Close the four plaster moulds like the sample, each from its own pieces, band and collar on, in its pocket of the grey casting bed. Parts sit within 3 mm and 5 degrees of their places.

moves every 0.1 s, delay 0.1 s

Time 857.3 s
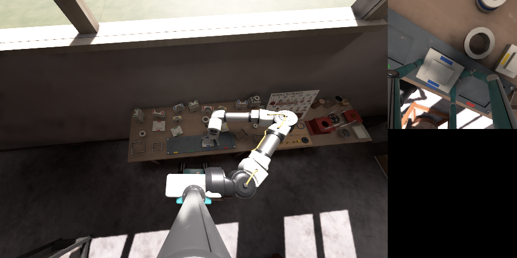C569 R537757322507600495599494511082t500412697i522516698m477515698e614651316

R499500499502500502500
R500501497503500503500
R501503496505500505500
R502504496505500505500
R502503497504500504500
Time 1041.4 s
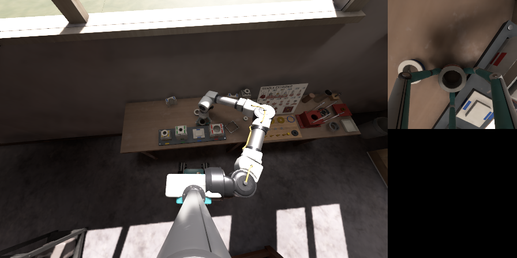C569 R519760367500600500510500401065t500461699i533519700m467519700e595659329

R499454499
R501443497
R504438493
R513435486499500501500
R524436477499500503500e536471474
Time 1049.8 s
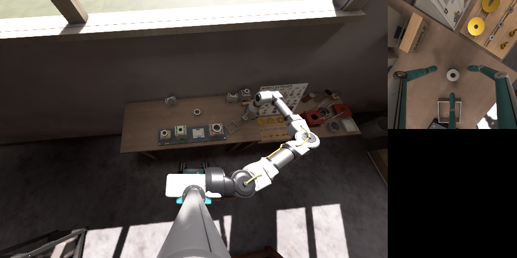C569 R613753375500600501510501401090t500448700i545526700m456525700e634656291

R499501498
R499504498499500500500
R499511498
R499516499
R499517499
R499513499
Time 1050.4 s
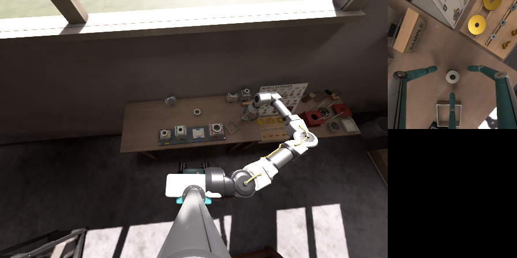C569 R613757375500600499510499400090t500448700i545526700m456525700e633657292

R499507499
hold
hold
hold
Rt500514500i490494500m512493500
Rt500517500i484491500m516491500
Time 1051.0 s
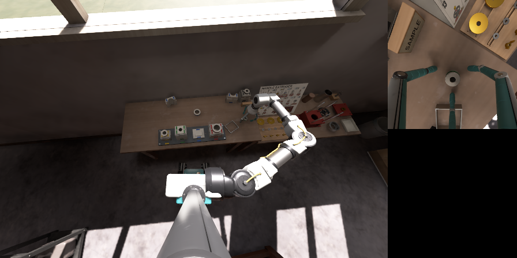C569 R613760375500600500510500401090t500448700i545526700m456525700e633658292

Rt500516500i484491500m515491500
Rt500515500i486492500m514492500
Rt500512500i487493500m512493500
hold
hold
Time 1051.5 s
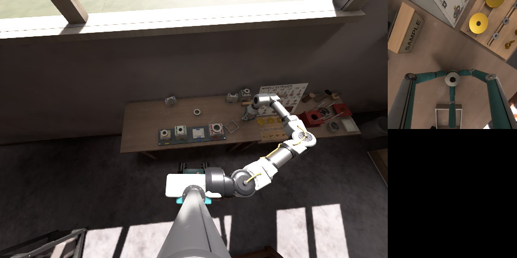C569 R613760375500600500510500401037t500475700i522513700m479512700e633658292

Rt500503500i493496499m506497499
Rt500505499i490495497m508496498
Rt500506499i488493496m510495497
Rt500507498i486492495m512495496
Rt500508497i485492494m514494495
Rt500509497i483491494m516494495
hold
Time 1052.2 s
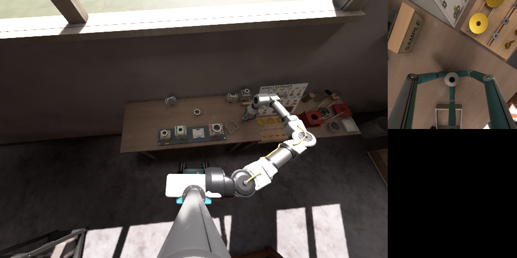C569 R613760375500600500510500401032t500477700i519511700m481510700e633658292

R499495498
R498488498
R494478497
R486468496500500499500
R474462492
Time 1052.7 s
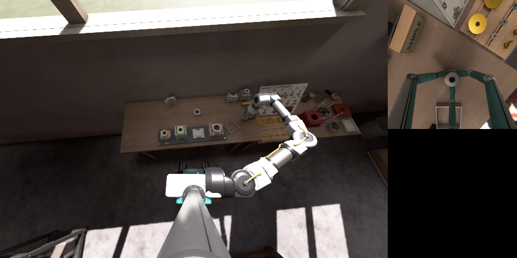C569 R613757375500600500510500400032t500477699i519511700m481511700e633657291

R460461488500500498500e501484499
R447462484500500498500
R435463481500500497500
R429464480500500497500
R426465479500500497500
